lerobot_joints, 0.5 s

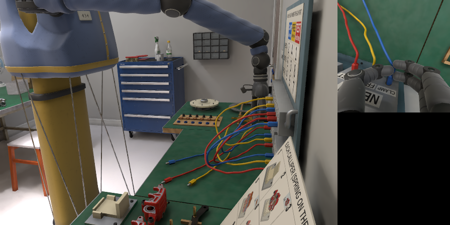R joints 86 -10 -119 49 -71 10 43, 896 153 90, 5 -12 -99, -33 93 -13, 0, tips 0 -11 157, 15 7 160, -15 9 160. Torso joints 851. Base. Camera 1048 -1067 499, -42 86 -29, 90 43 -5
{"j1.pos": 86.4, "j2.pos": -10.0, "j3.pos": -118.9, "j4.pos": 49.1, "j5.pos": -70.9, "j6.pos": 9.5, "j7.pos": 42.7, "grip.pos": 0, "thumb_x.pos": 0.0, "thumb_y.pos": -11.0, "thumb_z.pos": 157.3, "index_x.pos": 15.2, "index_y.pos": 7.0, "index_z.pos": 160.1, "middle_x.pos": -15.2, "middle_y.pos": 8.5, "middle_z.pos": 159.8, "t1.pos": 850.8, "forward.pos": 0.0, "left.pos": 0.0, "turn_left.pos": 0.0}

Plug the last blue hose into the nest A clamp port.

{"j1.pos": 86.2, "j2.pos": -10.8, "j3.pos": -119.5, "j4.pos": 46.5, "j5.pos": -70.8, "j6.pos": 10.3, "j7.pos": 41.5, "grip.pos": 0, "thumb_x.pos": 0.0, "thumb_y.pos": -8.4, "thumb_z.pos": 155.4, "index_x.pos": 15.2, "index_y.pos": 2.3, "index_z.pos": 158.2, "middle_x.pos": -15.2, "middle_y.pos": 4.6, "middle_z.pos": 157.6, "t1.pos": 850.8, "forward.pos": 0.2, "left.pos": 0.1, "turn_left.pos": 0.0}
